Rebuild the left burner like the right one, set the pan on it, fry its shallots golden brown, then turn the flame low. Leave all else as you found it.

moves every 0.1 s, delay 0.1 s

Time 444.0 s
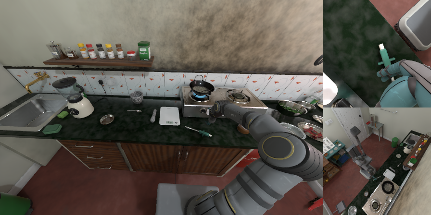C541 R584633381505547588497588453081t513489603i518589604m503589605e577561279 E503541

hold
hold
hold
hold
hold
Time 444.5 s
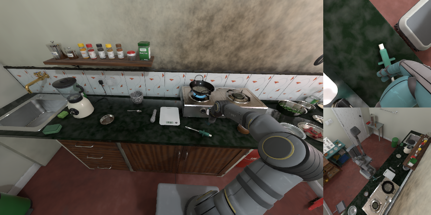C541 R584633381505547588497588453081t513489603i518589604m503589605e577561279 E503541

hold
hold
hold
hold
hold
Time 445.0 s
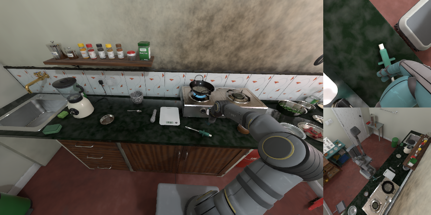C541 R584633381505547588497588453081t513489603i518589604m503589605e577561279 E503541

hold
hold
hold
hold
hold
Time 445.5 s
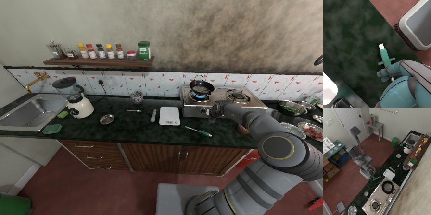C541 R584633381505547588497588453081t513489603i518589604m503589605e577561279 E503541

hold
hold
hold
hold
hold
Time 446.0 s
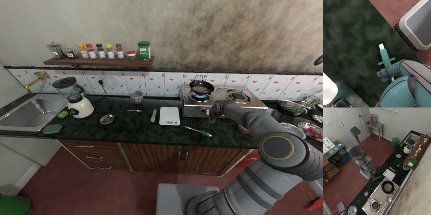C541 R584633381505547588497588453081t513489603i518589604m503589605e577561279 E503541

hold
hold
hold
hold
hold
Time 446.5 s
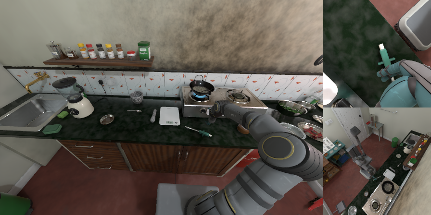C541 R584633381505547588497588453081t513489603i518589604m503589605e577561279 E503541

hold
hold
hold
hold
hold
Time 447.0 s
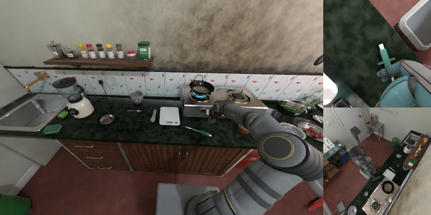C541 R584633381505547588497588453081t513489603i518589604m503589605e577561279 E503541

hold
hold
hold
hold
hold
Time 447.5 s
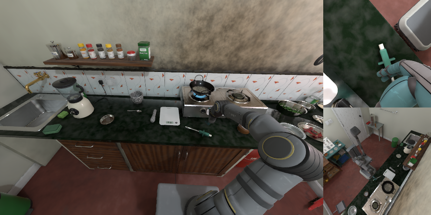C541 R584633381505547588497588453081t513489603i518589604m503589605e577561279 E503541

hold
hold
hold
hold
hold
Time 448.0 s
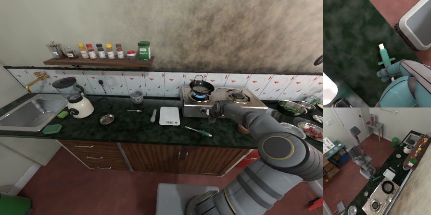C541 R584633381505547588497588453081t513489603i518589604m503589605e577561279 E503541

hold
hold
hold
hold
hold
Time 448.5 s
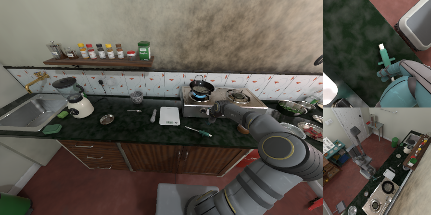C541 R584633381505547588497588453081t513489603i518589604m503589605e577561279 E503541

hold
hold
hold
hold
hold
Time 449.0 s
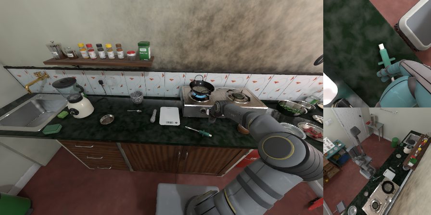C541 R584633381505547588497588453081t513489603i518589604m503589605e577561279 E503541

hold
hold
hold
hold
hold
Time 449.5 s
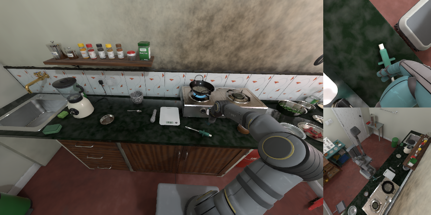C541 R584633381505547588497588453081t513489603i518589604m503589605e577561279 E503541

hold
hold
hold
hold
hold
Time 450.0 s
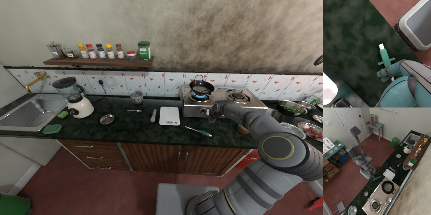C541 R584633381505547588497588453081t513489603i518589604m503589605e577561279 E503541

hold
hold
hold
hold
hold
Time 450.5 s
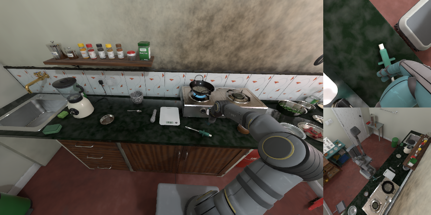C541 R584633381505547588497588453081t513489603i518589604m503589605e577561279 E503541

hold
hold
hold
hold
hold
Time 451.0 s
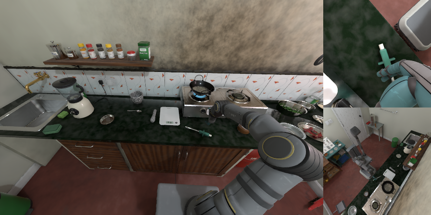C541 R584633381505547588497588453081t513489603i518589604m503589605e577561279 E503541

hold
hold
hold
hold
hold
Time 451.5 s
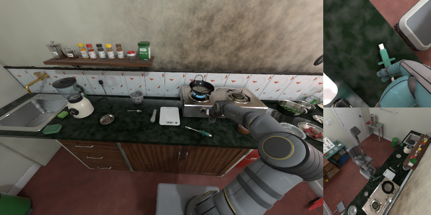C541 R584633381505547588497588453081t513489603i518589604m503589605e577561279 E503541

hold
hold
hold
hold
hold
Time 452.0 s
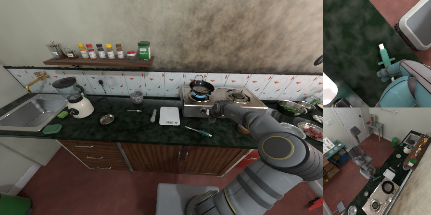C541 R584633381505547588497588453081t513489603i518589604m503589605e577561279 E503541

hold
hold
hold
hold
hold
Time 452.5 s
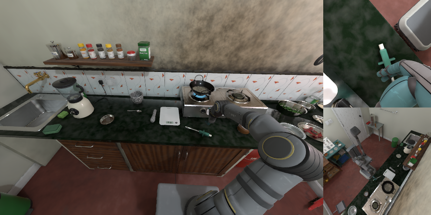C541 R584633381505547588497588453081t513489603i518589604m503589605e577561279 E503541

hold
hold
hold
hold
hold
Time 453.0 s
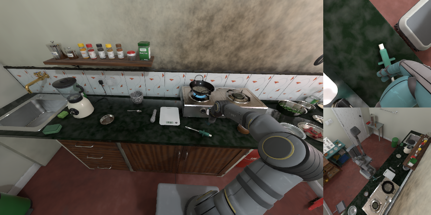C541 R584633381505547588497588453081t513489603i518589604m503589605e577561279 E503541

hold
hold
hold
hold
hold
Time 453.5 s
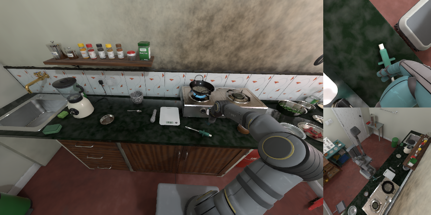C541 R584633381505547588497588453081t513489603i518589604m503589605e577561279 E503541

hold
hold
hold
hold
hold
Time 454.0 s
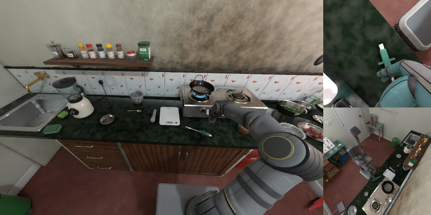C541 R584633381505547588497588453081t513489603i518589604m503589605e577561279 E503541

hold
hold
hold
hold
hold
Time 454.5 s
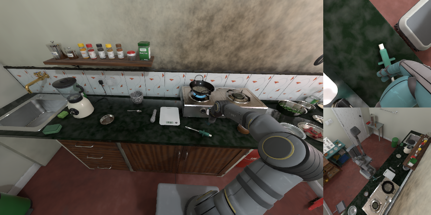C541 R584633381505547588497588453081t513489603i518589604m503589605e577561279 E503541

hold
hold
hold
hold
hold
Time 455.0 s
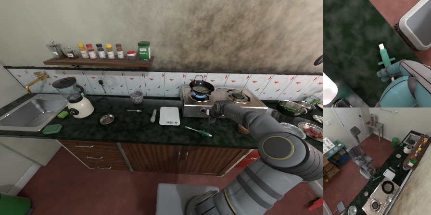C541 R584633381505547588497588453081t513489603i518589604m503589605e577561279 E503541

hold
hold
hold
hold
hold
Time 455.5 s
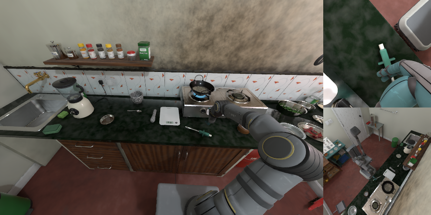C541 R584633381505547588497588453081t513489603i518589604m503589605e577561279 E503541

hold
hold
hold
hold
hold
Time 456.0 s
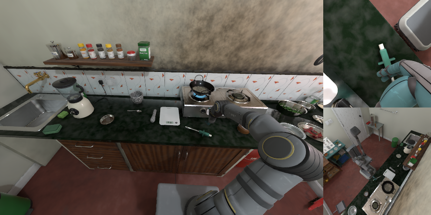C541 R584633381505547588497588453081t513489603i518589604m503589605e577561279 E503541

hold
hold
hold
hold
hold
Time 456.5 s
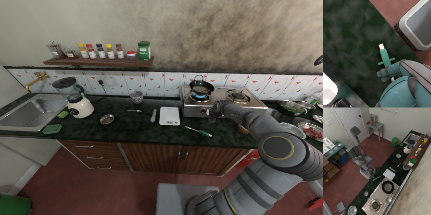C541 R584633381505547588497588453081t513489603i518589604m503589605e577561279 E503541

hold
hold
hold
hold
hold
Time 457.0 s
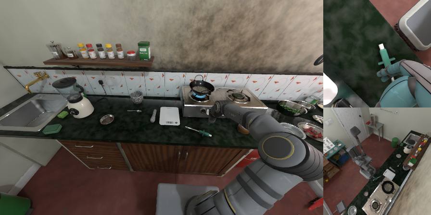C541 R584633381505547588497588453081t513489603i518589604m503589605e577561279 E503541

hold
hold
hold
hold
hold
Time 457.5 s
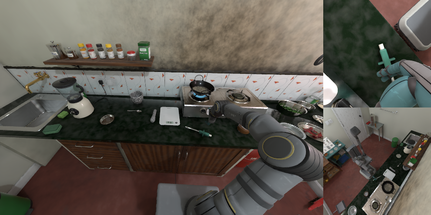C541 R584633381505547588497588453081t513489603i518589604m503589605e577561279 E503541

hold
hold
hold
hold
hold
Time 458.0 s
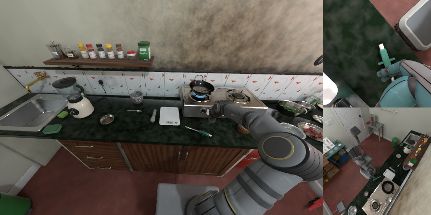C541 R584633381505547588497588453081t513489603i518589604m503589605e577561279 E503541

hold
hold
hold
hold
hold
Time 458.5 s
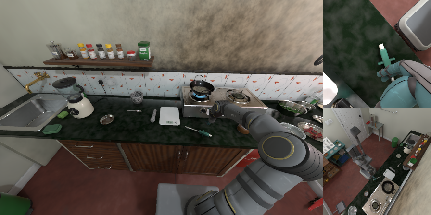C541 R584633381505547588497588453081t513489603i518589604m503589605e577561279 E503541

hold
hold
hold
hold
hold
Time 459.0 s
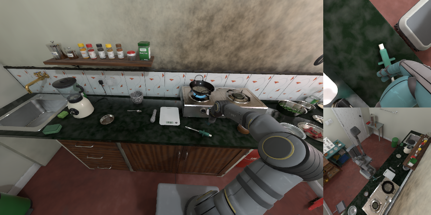C541 R584633381505547588497588453081t513489603i518589604m503589605e577561279 E503541

hold
hold
hold
hold
hold
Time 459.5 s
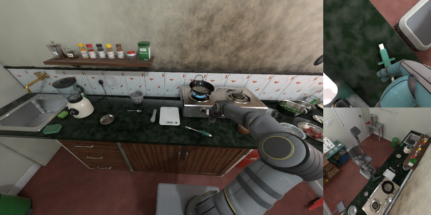C541 R584633381505547588497588453081t513489603i518589604m503589605e577561279 E503541

hold
hold
hold
hold
hold
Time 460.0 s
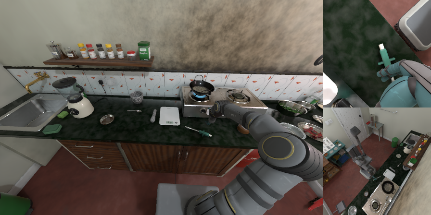C541 R584633381505547588497588453081t513489603i518589604m503589605e577561279 E503541

hold
hold
hold
hold
hold
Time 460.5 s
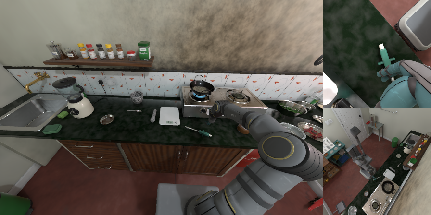C541 R584633381505547588497588453081t513489603i518589604m503589605e577561279 E503541

hold
hold
hold
hold
hold
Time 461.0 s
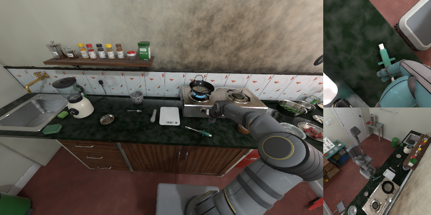C541 R584633381505547588497588453081t513489603i518589604m503589605e577561279 E503541

hold
hold
hold
hold
hold
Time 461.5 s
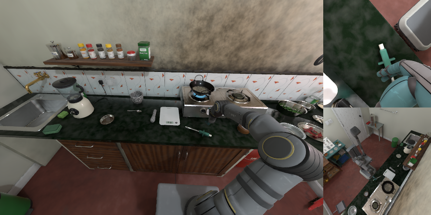C541 R584633381505547588497588453081t513489603i518589604m503589605e577561279 E503541

hold
hold
hold
hold
hold
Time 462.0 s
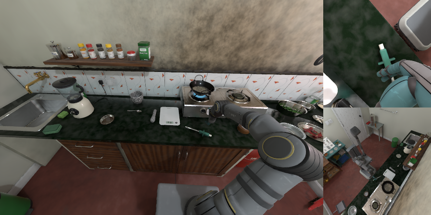C541 R584633381505547588497588453081t513489603i518589604m503589605e577561279 E503541

hold
hold
hold
hold
hold
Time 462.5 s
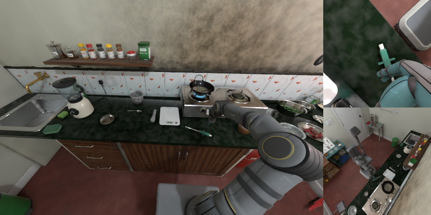C541 R584633381505547588497588453081t513489603i518589604m503589605e577561279 E503541

hold
hold
hold
hold
hold
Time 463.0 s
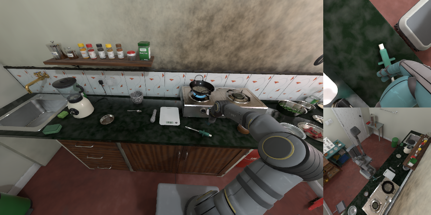C541 R584633381505547588497588453081t513489603i518589604m503589605e577561279 E503541

hold
hold
hold
hold
hold
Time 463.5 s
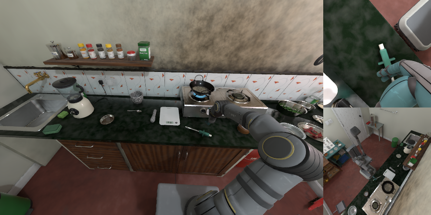C541 R584633381505547588497588453081t513489603i518589604m503589605e577561279 E503541

hold
hold
hold
hold
hold
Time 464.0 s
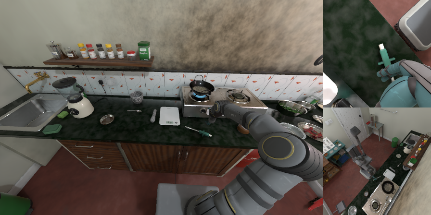C541 R584633381505547588497588453081t513489603i518589604m503589605e577561279 E503541

hold
hold
hold
hold
hold
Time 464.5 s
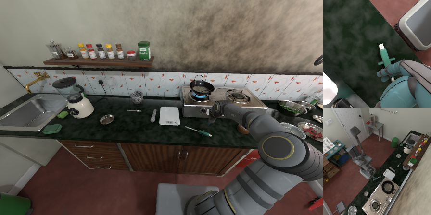C541 R584633381505547588497588453081t513489603i518589604m503589605e577561279 E503541

hold
hold
hold
hold
hold
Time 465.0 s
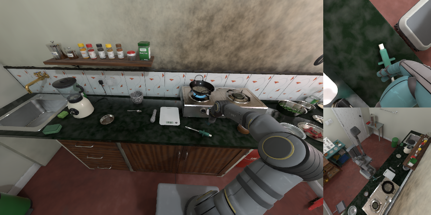C541 R584633381505547588497588453081t513489603i518589604m503589605e577561279 E503541

hold
hold
hold
hold
hold
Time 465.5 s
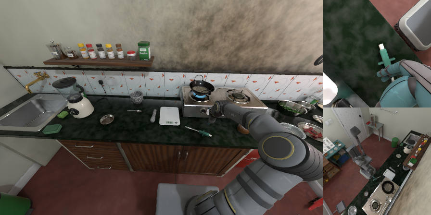C541 R584633381505547588497588453081t513489603i518589604m503589605e577561279 E503541

hold
hold
hold
hold
hold
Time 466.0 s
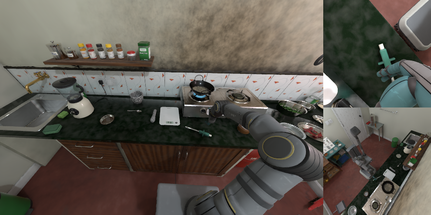C541 R584633381505547588497588453081t513489603i518589604m503589605e577561279 E503541

hold
hold
hold
hold
hold
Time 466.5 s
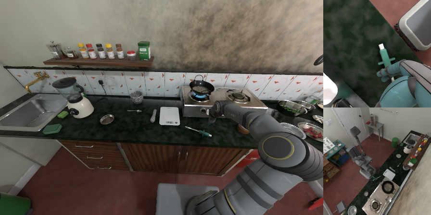C541 R584633381505547588497588453081t513489603i518589604m503589605e577561279 E503541

hold
hold
hold
hold
hold
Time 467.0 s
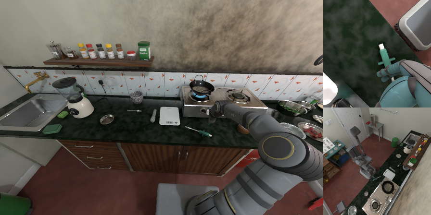C541 R584633381505547588497588453081t513489603i518589604m503589605e577561279 E503541

hold
hold
hold
hold
hold
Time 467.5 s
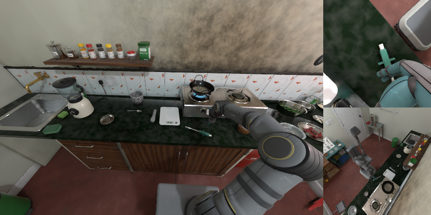C541 R584633381505547588497588453081t513489603i518589604m503589605e577561279 E503541

hold
hold
hold
hold
hold
